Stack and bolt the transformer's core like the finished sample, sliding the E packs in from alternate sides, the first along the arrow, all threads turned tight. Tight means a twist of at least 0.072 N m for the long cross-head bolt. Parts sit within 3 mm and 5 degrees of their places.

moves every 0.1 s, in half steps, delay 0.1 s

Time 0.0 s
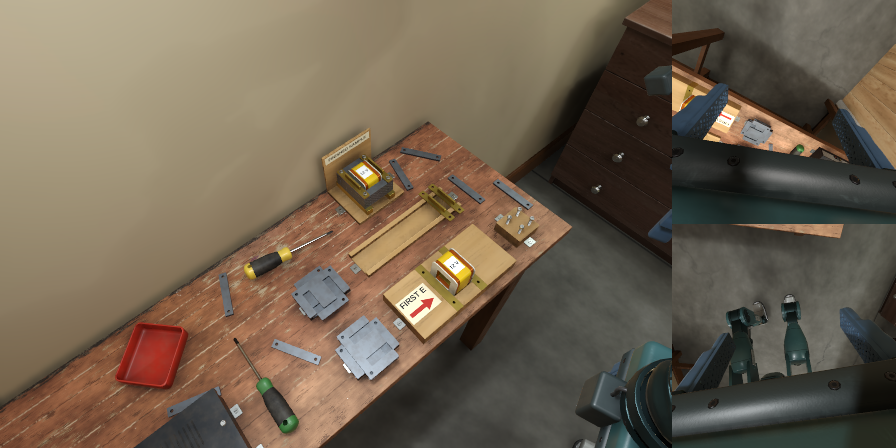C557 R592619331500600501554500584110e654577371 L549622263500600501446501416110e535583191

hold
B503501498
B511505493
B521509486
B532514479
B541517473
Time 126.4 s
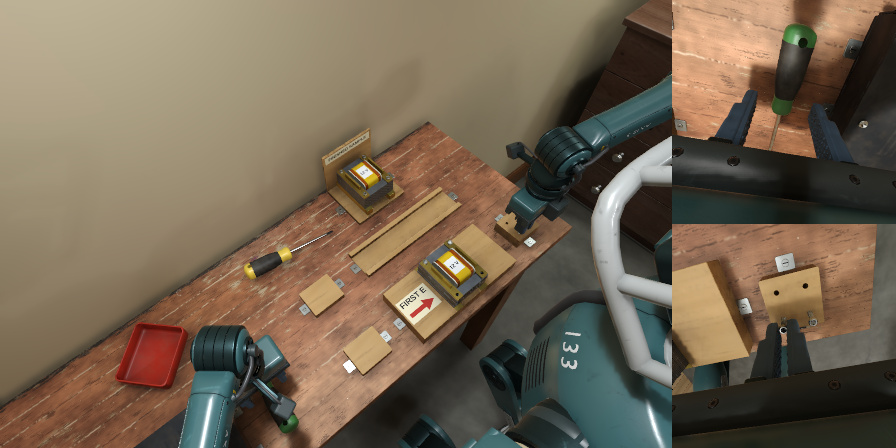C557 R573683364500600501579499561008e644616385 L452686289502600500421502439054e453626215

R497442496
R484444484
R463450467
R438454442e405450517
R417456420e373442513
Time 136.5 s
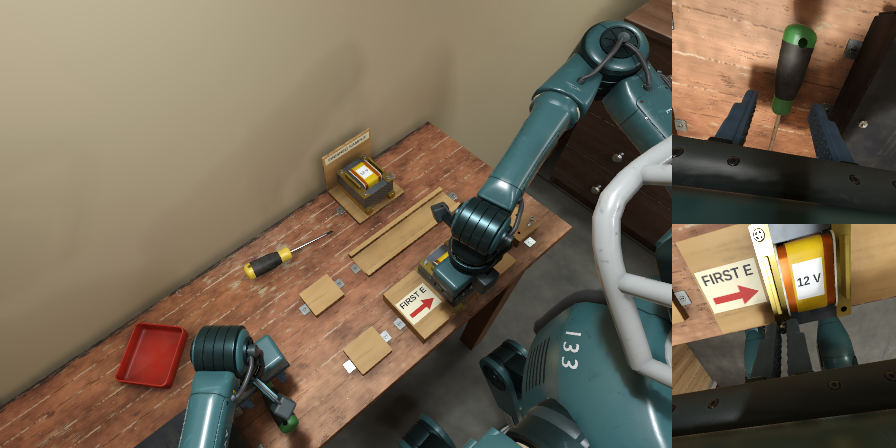C557 R536678328502600503579497562008e583605381 L452686289502600500421502439054e453626215

R500510500
R500510500
R500508500
hold
hold
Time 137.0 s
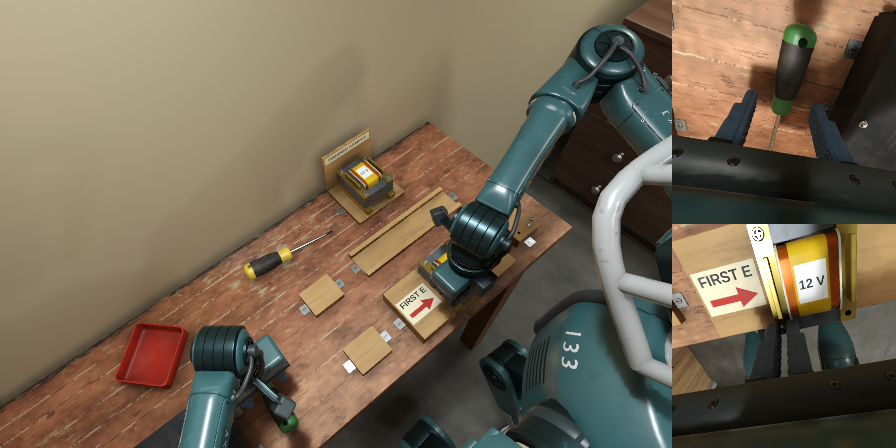C557 R536680328502600502579497562008e583606381 L452686289502600500421502439054e453626215

R500500502500500500510
R500500502500500500509
hold
hold
hold
R502484502
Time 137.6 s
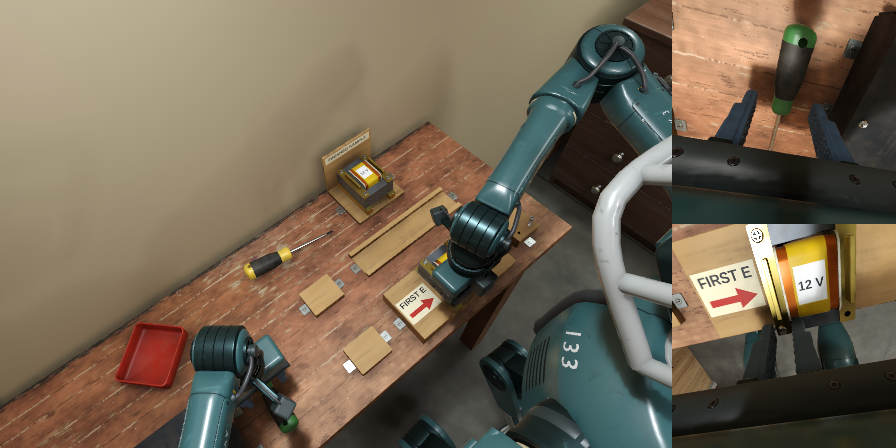C557 R536680329502600502579497562017e583606381 L452686289502600500421502439054e453626215

R507466505500500500505
R526454525
R547452546
R567466566e609484528
R579484578500502502500
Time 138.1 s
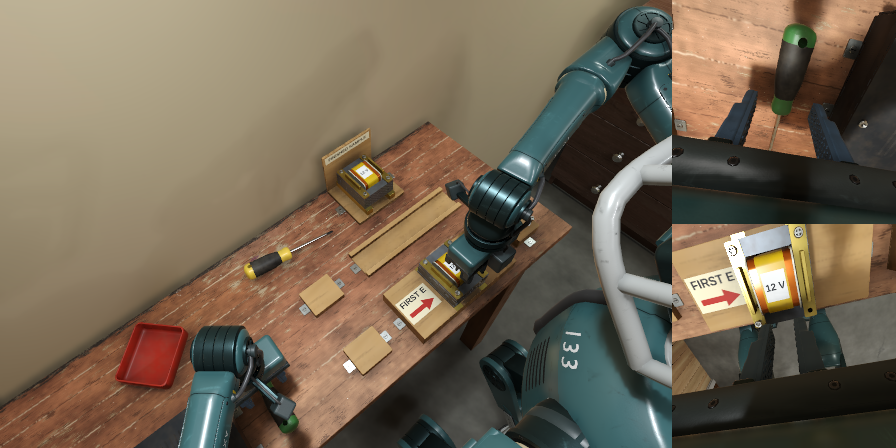C557 R545669338502600502579497562022e600601385 L452686289502600500421502439054e453626215

R584500582
R586510583500500500500
R586520583
R584528582500500500500e631538480
R576532572
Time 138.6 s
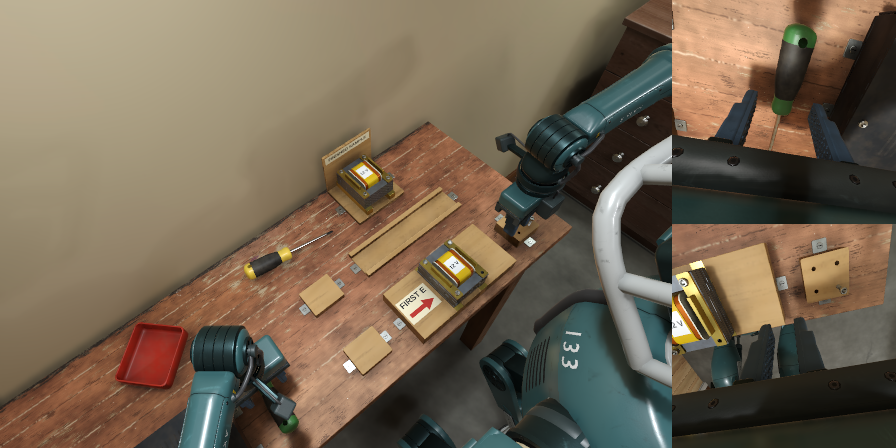C557 R569673360500600501579499561022e638610386 L452686289502600500421502439054e453626215

R563534562500500500500
R542536541
R521530521
R507518507
hold
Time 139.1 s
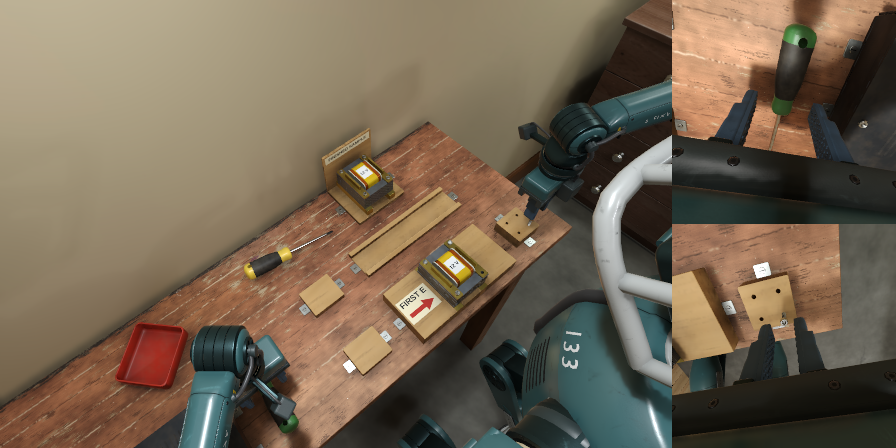C557 R579680369500600500579500561022e652617381 L452686289502600500421502439054e453626215

hold
hold
R501510496
R503522492
R501526494
R500522498
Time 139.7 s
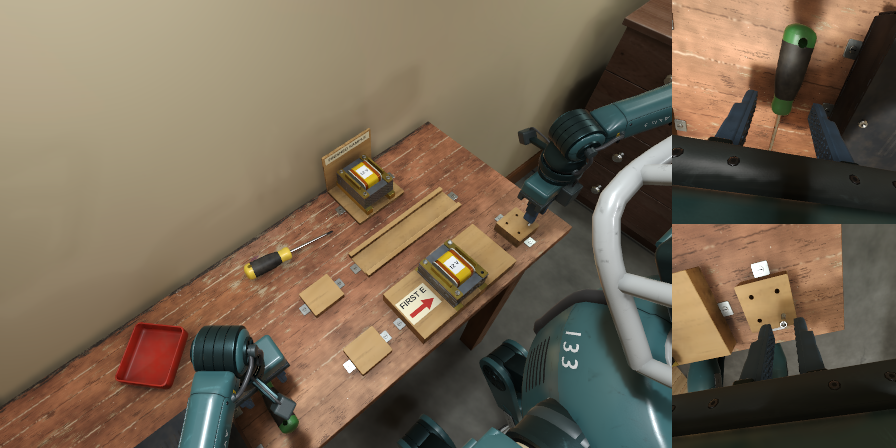C557 R579684368500600501579499561022e652618382 L452686289502600500421502439054e453626215

R500512500
R500504500500500502478
hold
hold
hold
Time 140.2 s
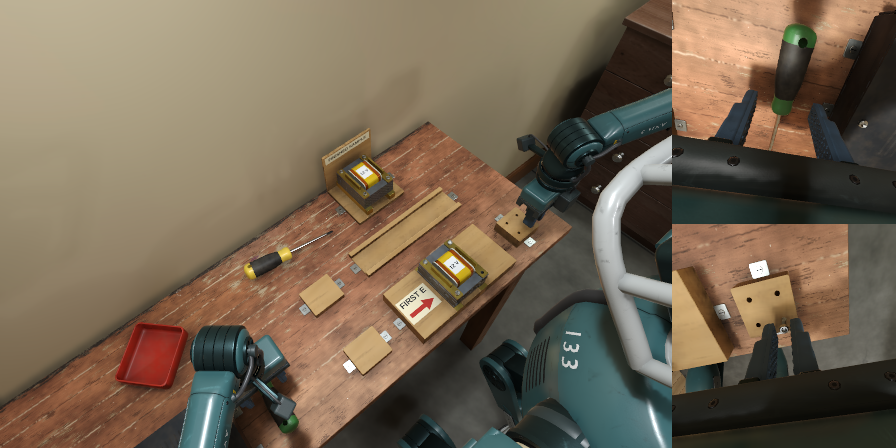C557 R579686368499600501579500561008e652619382 L452686289502600500421502439054e453626215

hold
hold
R500496500
R500482500
R498464498
R489454491
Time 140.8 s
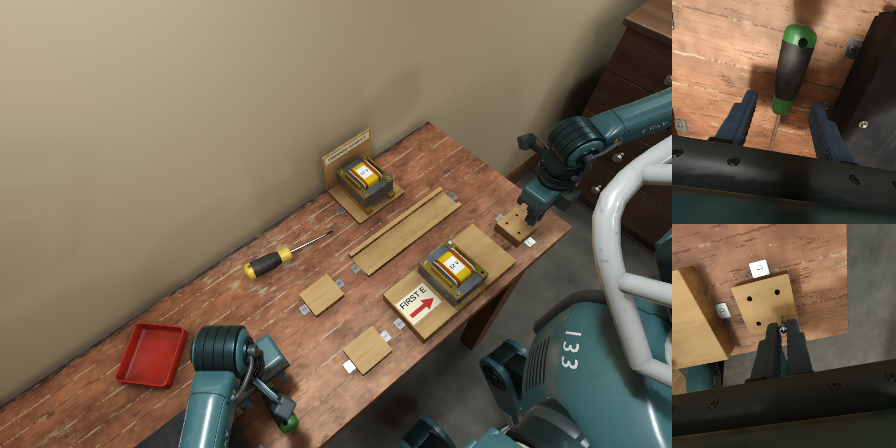C557 R579683368499600501579500561008e653618381 L452686289502600500421502439054e453626215

R477452477
R453452454e432456521
R432454432
R419460420
R416466416
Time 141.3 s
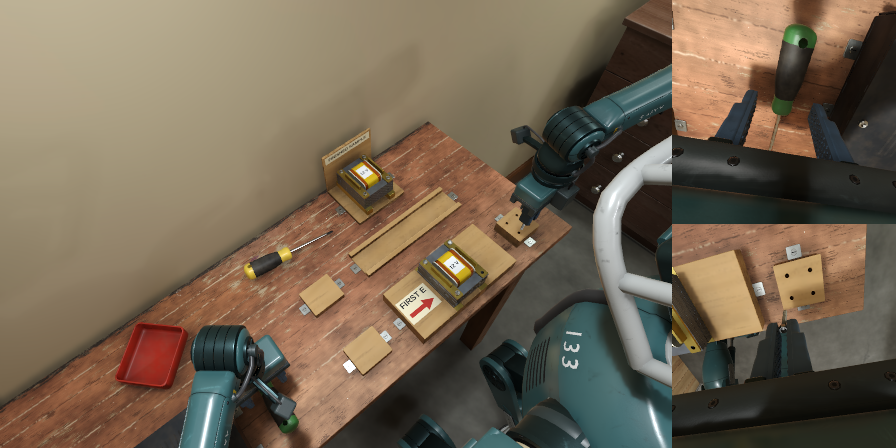C557 R567670356500600501579499561008e631607387 L452686289502600500421502439054e453626215

R421476420e371456499
R428486429498500500500e384466489
R449502452e420486491
R472514473
R490512489
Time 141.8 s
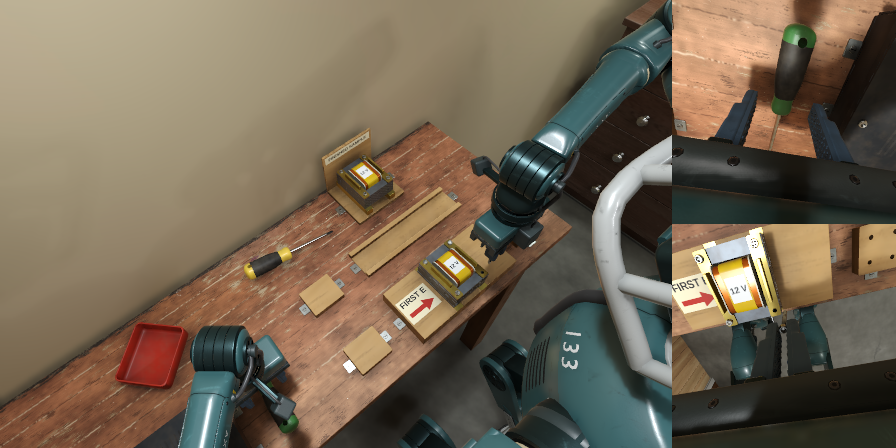C557 R549667339500600501579499561008e605600386 L452686289502600500421502439054e453625215

hold
hold
hold
R498502500498500502500
R498506500497500504500
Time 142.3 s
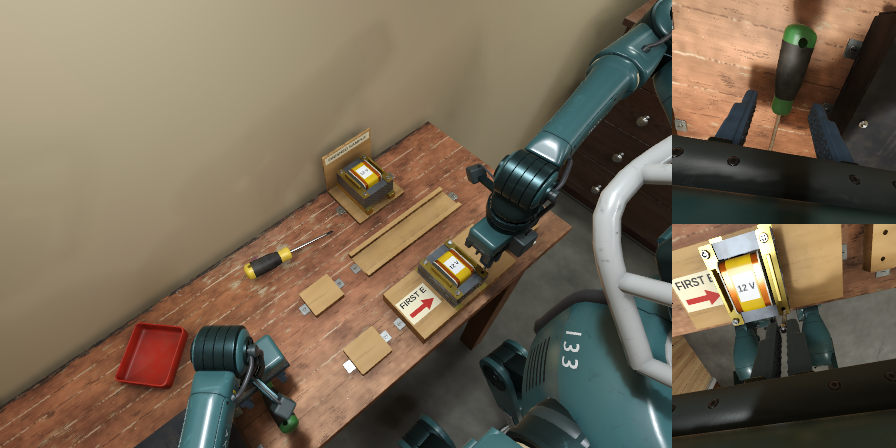C557 R548668338499600500579500561008e605600386 L452686289502600500421502439054e453625215

R500510500495500505500
R500512500
R500510500500500502500
R500510500
R500510500
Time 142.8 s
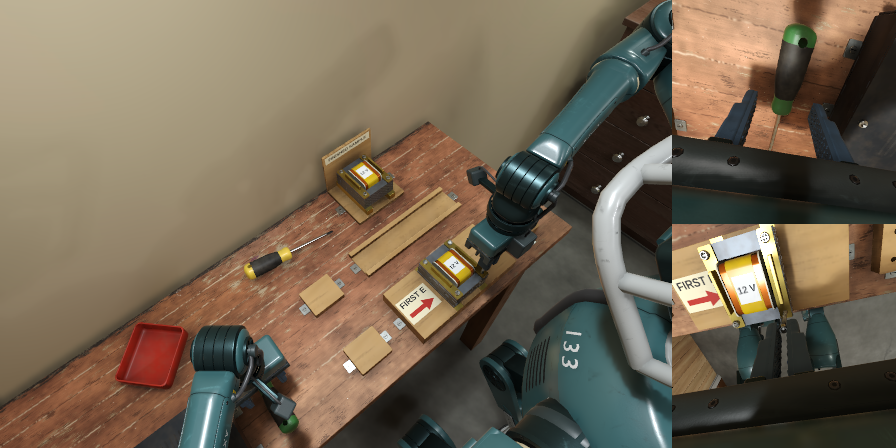C557 R548671338496600499579504561008e606603387 L452686289502600500421502439054e453625215

R500500500
hold
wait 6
R500500502
R498500500
hold
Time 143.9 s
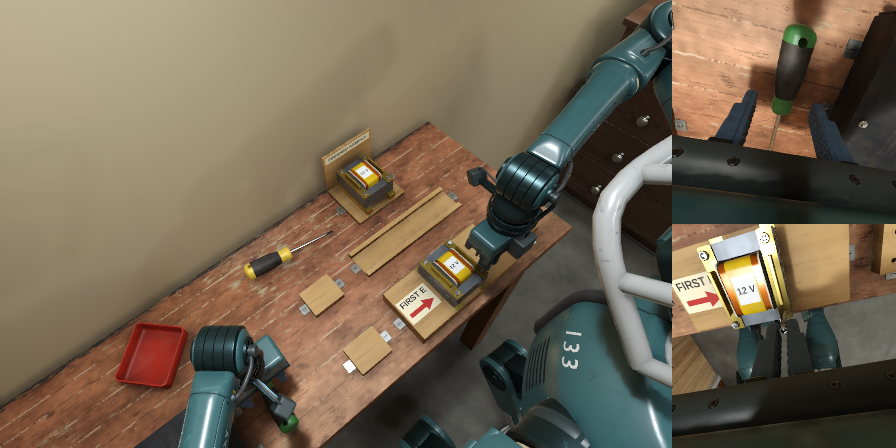C557 R548671338497600499579504561008e606603387 L452686289502600500421502439054e453625215

R500500498
R502502498
R502502498
R504500497
R504500499
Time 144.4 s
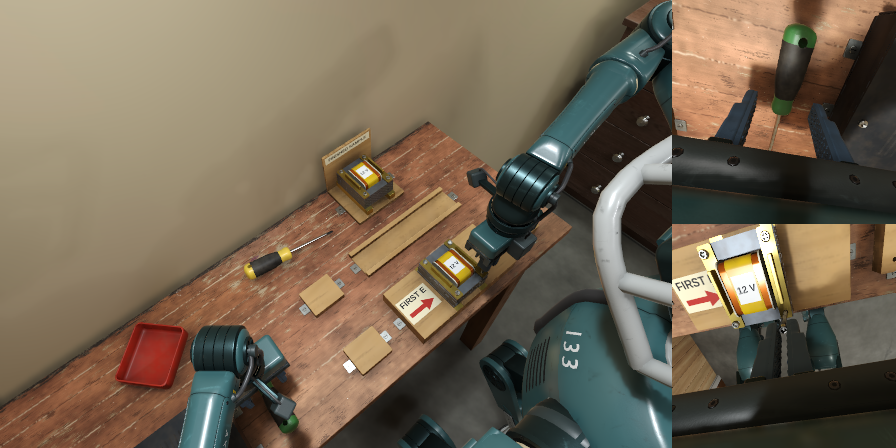C557 R548671337497600499579504561008e606603387 L452686289502600500421502439054e453625215

R503500504
R501500504
R498500502
R498504500
R498508498
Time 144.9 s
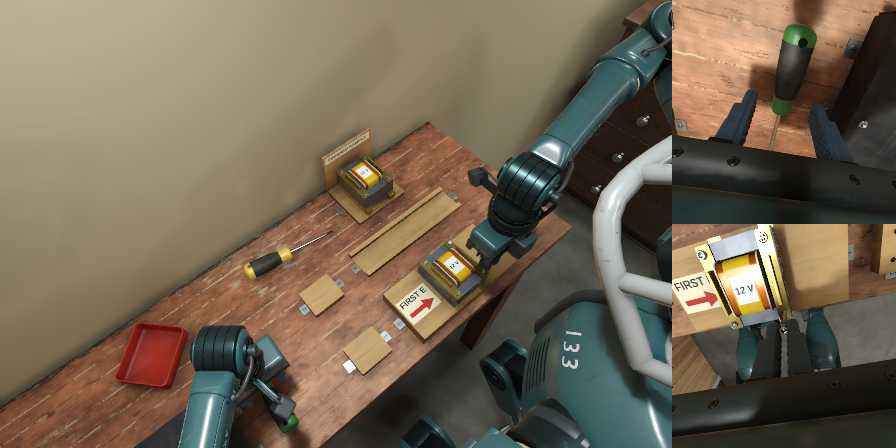C557 R549671338497600499579504561008e606603387 L452686289502600500421502439054e453625215

R498510498
R498510500
R500510500
R500510500
R500512500
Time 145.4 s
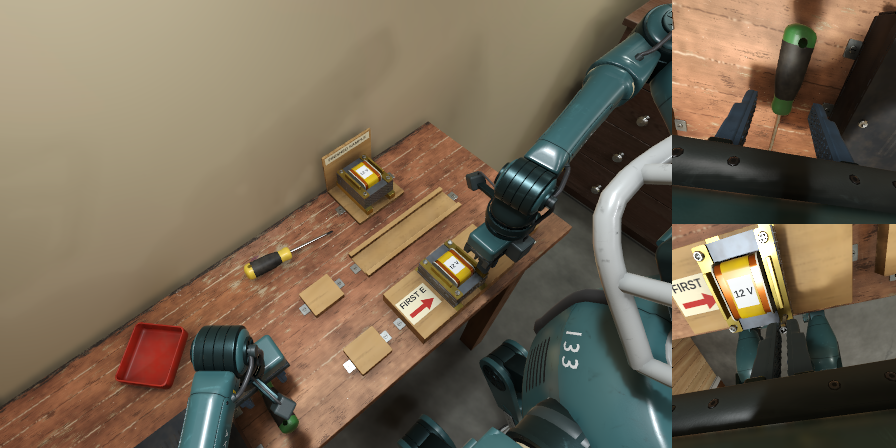C557 R548673338496600499579504561008e605604387 L452686289502600500421502439054e453625215

R500500500
hold
hold
hold
hold
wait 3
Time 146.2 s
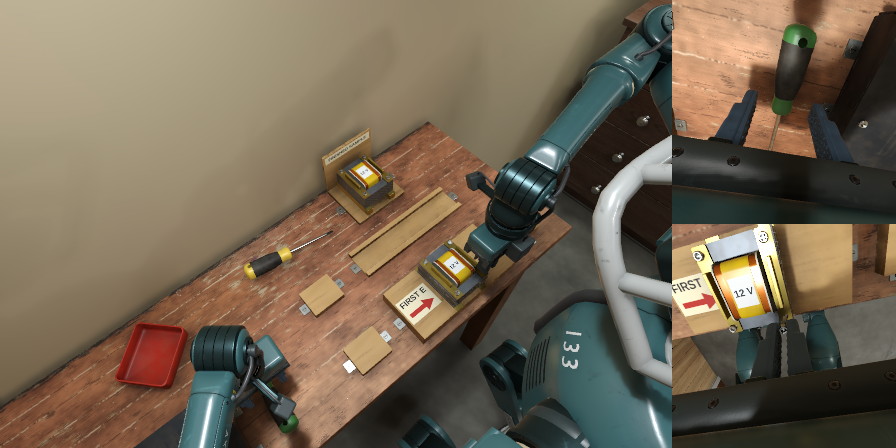C557 R548673338497600499579504561008e605604387 L452686289502600500421502439054e453625215

R500500498
hold
R502500498
hold
R502500502
hold
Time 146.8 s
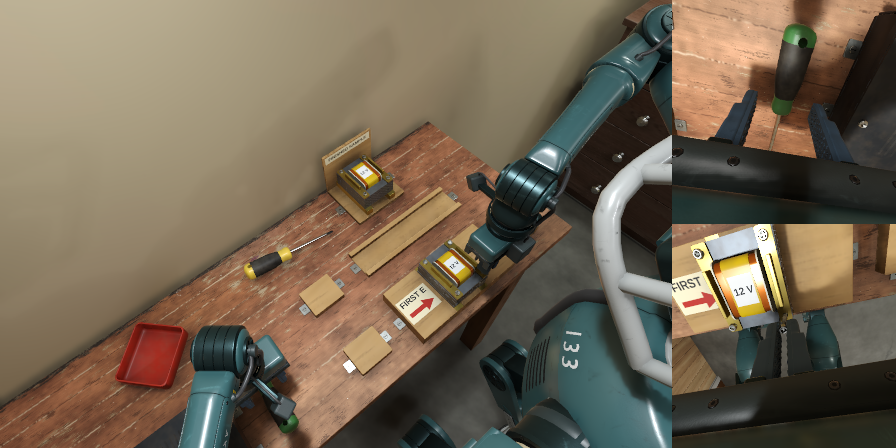C557 R549673338496600499579504561008e605604387 L452686289502600500421502439054e453625215

R501502504
hold
R498500502
R498500500
hold
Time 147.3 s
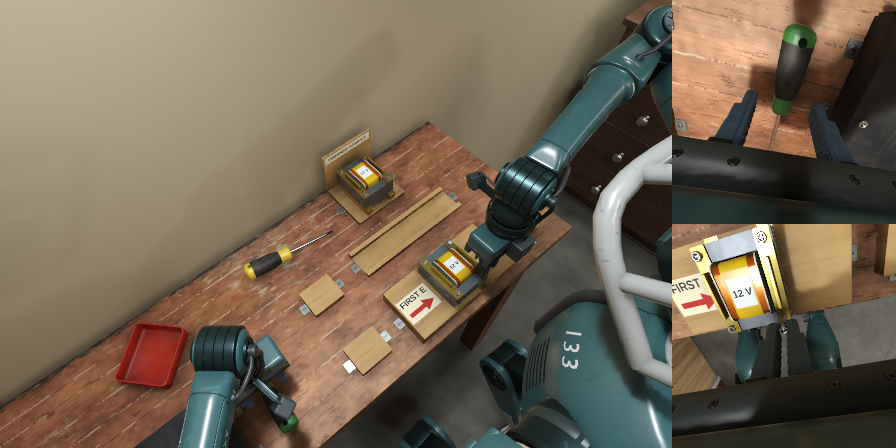C557 R548673338497600498579504561008e606605387 L452686289502600500421502439054e453625215

R498504498
R500508498
R500510500
R500510500
R500512500
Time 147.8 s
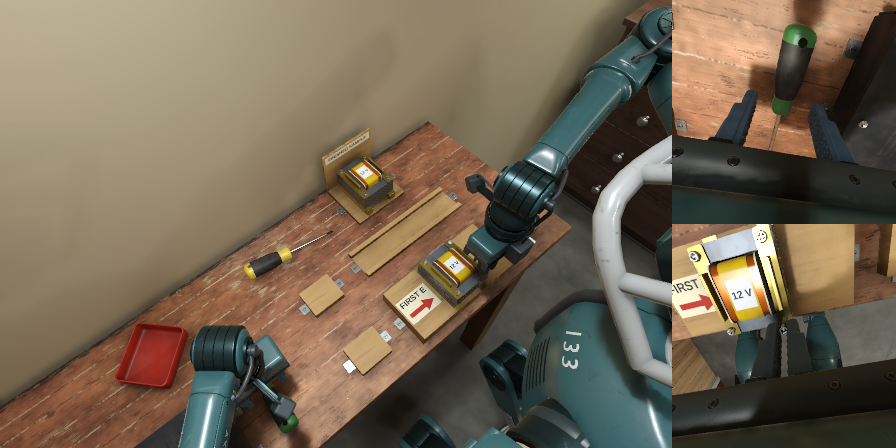C557 R548675338497600499579504561008e605606388 L452686289502600500421502439054e453625215

R500512500
R500510500
R500510500
R500510500
R500510500
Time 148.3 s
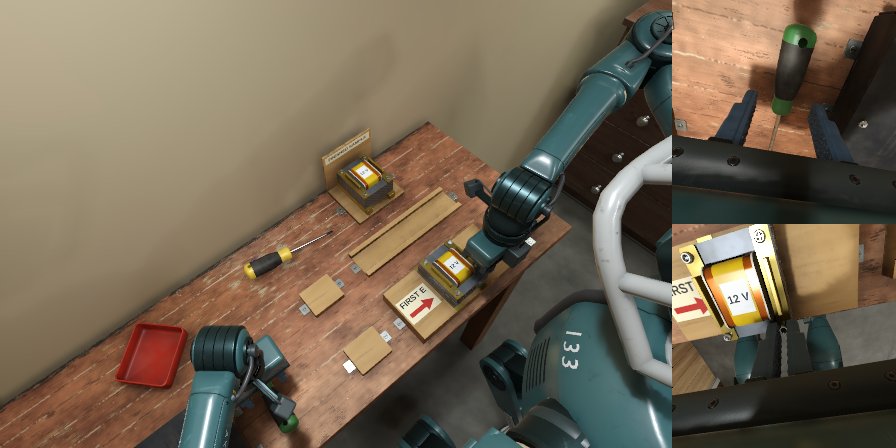C557 R548678338497600499579503561008e604607388 L452686289502600500421502439054e453625215

R500510500
R500510500
R500506500
hold
hold
L500516500
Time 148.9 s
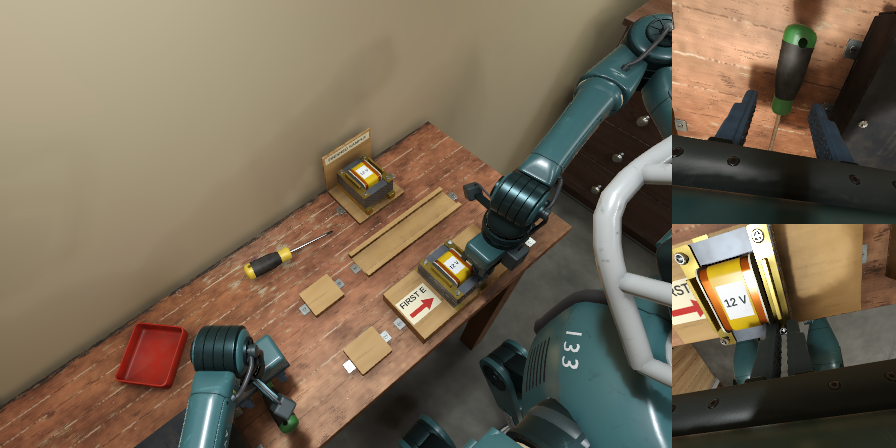C557 R548680338496600499579504561008e604608388 L452686289502600500421502439054e453625215

L500532498
L498538498
L498536500
L500532500
L502526500
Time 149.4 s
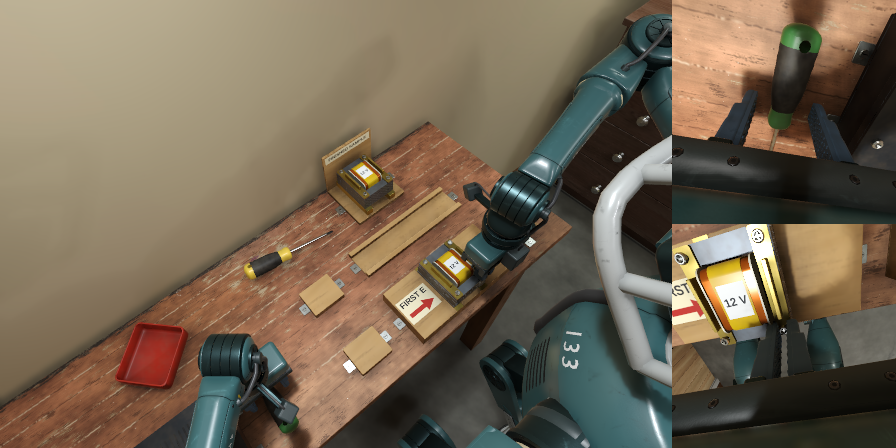C557 R548680338496600499579504561008e604608388 L452695289502600500421502439054e453627216

L500516500
L500506500500500500460
L500500500500500500460
L500500500500500500460
L500500500500500500460
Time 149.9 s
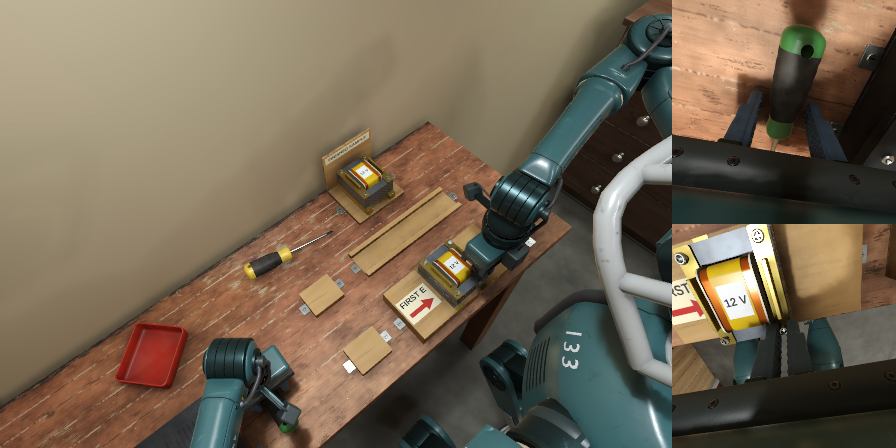C557 R548680338496600499579504561008e604608388 L452697289502600500421502439036e453628216

L500500500500500500464
hold
L500496500
L500480500
L500458502500498500500
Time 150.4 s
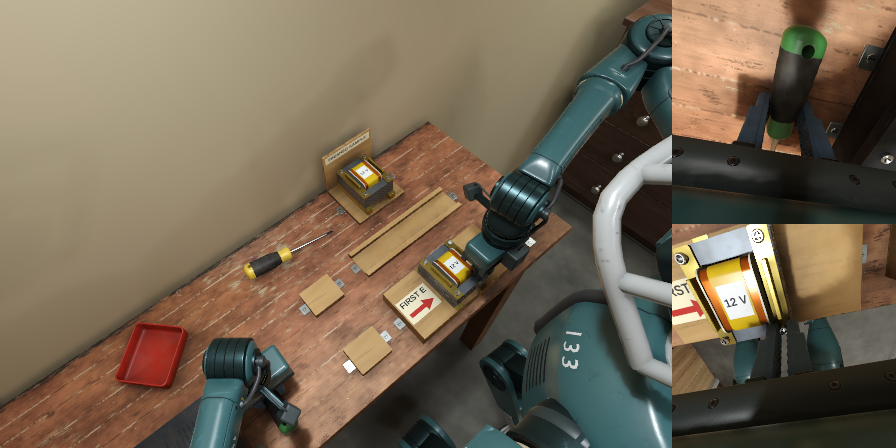C557 R548680338497600499579503561008e604608388 L452696289502600500421502439030e453628216

L502440500494492497500
L508426501487484490500
L524406511477472477500
R500504500500500500510 L542390525469462468500e481468571
R500504500498500500509 L562388540466456460500
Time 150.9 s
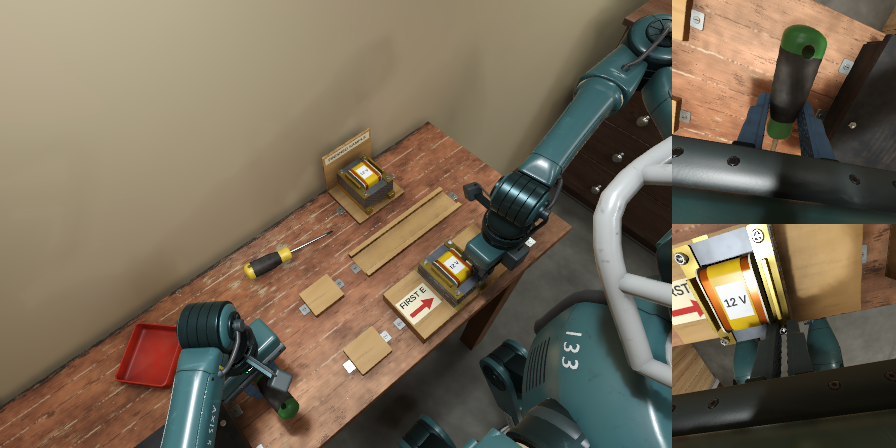C557 R548680338496600499579504561011e604608388 L457673292519597487435502424030e450622225

R502500500 L576394554468452456500
R502484502 L588408569473452453500
R502464500500500500539 L595418578479454452500
R500448500e509466493 L600428581483452450500e501494554
R500436502502502498500 L603436587487450447500e501498538
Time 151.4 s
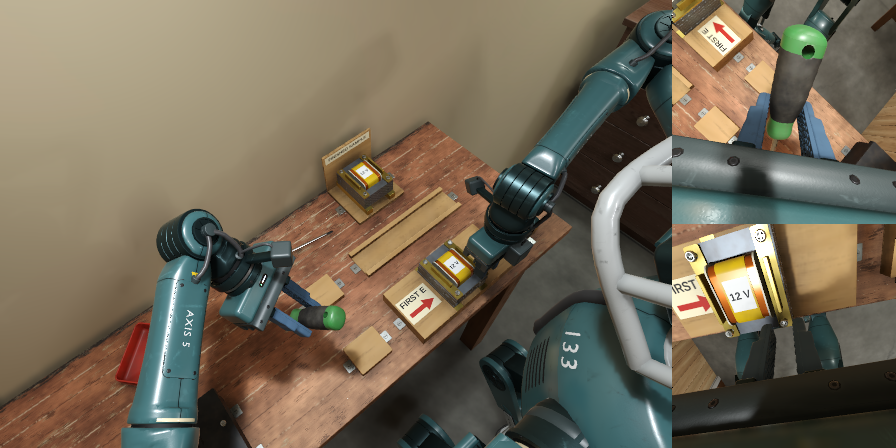C557 R548673338496600498579504561028e606605387 L481648311566574485476501403030e448618246

R496416503502504498500 L601444593493450446500
R492398503502506498500 L602448597499450446500
R485386508500508498500 L602454599505450445500
R477380511500508498500e501446476 L598460602509450446500e500534514
R470378514502508498500e490444471 L592468599511452450500e502536516
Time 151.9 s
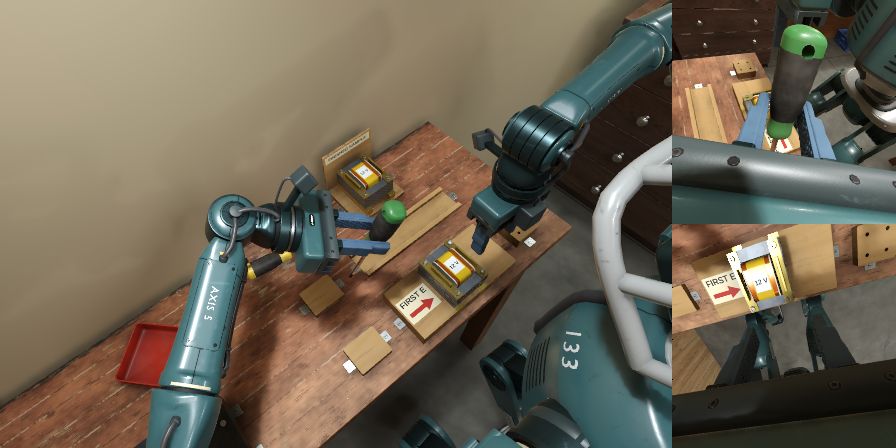C557 R545645340498600499583502556056e608592383 L508634337592532521522500403030e449624252

R462380517502508498500e478450471 L581480588512456456500e503546522
R453386523502508498500e467456468 L557500565512466468500e504550518
R447392525502508498500e459460465 L534518540509478481500e505544509
R443408526500508498500e453468466 L515532518507488491500
R445434526500506498500e457468463 L503538506
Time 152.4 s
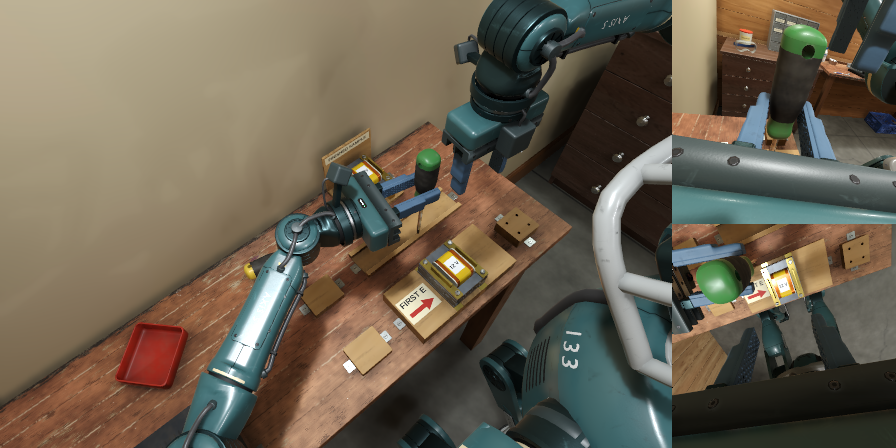C557 R533614345499600500587501549056e599580374 L522635352588505547547499412030e450635257

R458472520502504498500e472476471 L500528500
R475506511502504500500e486490486 L500510500
R489528506e496504503
R496534503e501510510
R498524502e503506508
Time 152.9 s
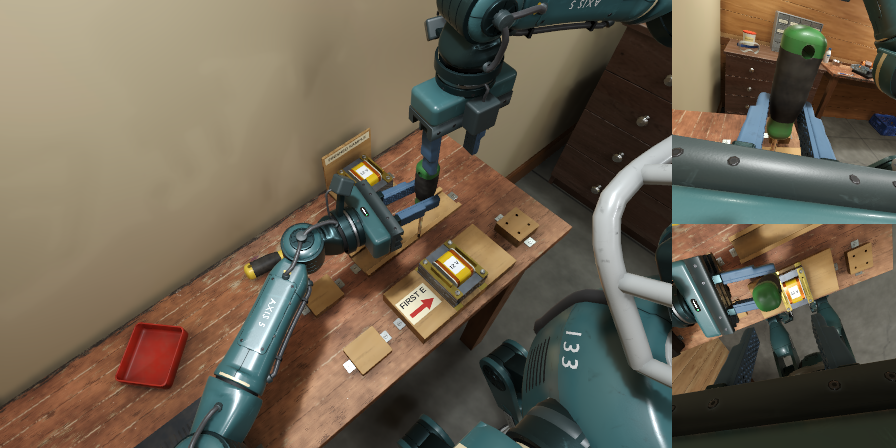C557 R526615348500600500588500547056e595578371 L522638353588505547547500412030e450637256

hold
R500502500
hold
R498500502
R487504510
R476510519500500502500
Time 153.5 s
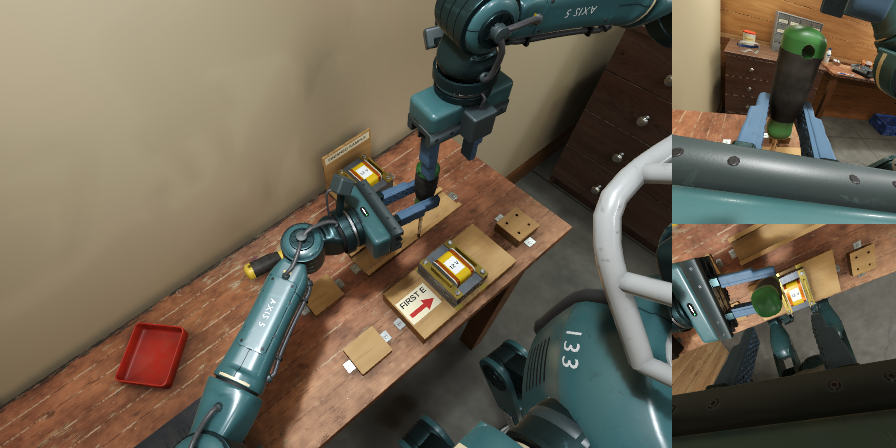C557 R526616349500600500588500547056e594578371 L522638353588505547547500412030e450637256

R471514524501500504500
R473516524 L500500500
R484530514
R494546503
R500552500
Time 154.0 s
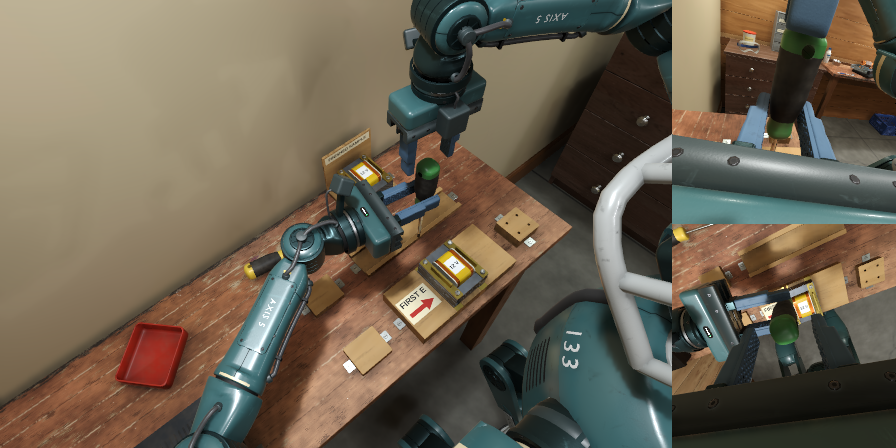C557 R520622354499600501588501547056e591583373 L522638353588505547547500412030e450637256

R500548500
R500540500
R498530500e503506504
R500518498
hold
